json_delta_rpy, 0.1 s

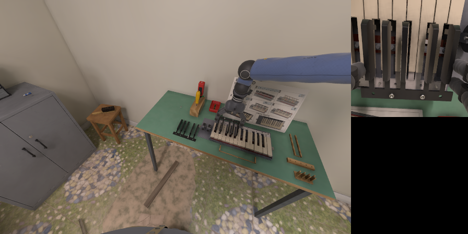R 791 -220 82, -1 1 -100, 22 98 1, 128, tips 0 -77 176, 15 73 178, -15 73 178. Base. Camera 132 3 704, 71 14 -69, 19 -98 -1

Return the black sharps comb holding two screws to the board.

{"arm": {"position": {"x": 0.0, "y": 0.1, "z": -2.7}, "rotation": {"roll": 0.0, "pitch": 0.0, "yaw": -0.3}, "grip": 0.74}}
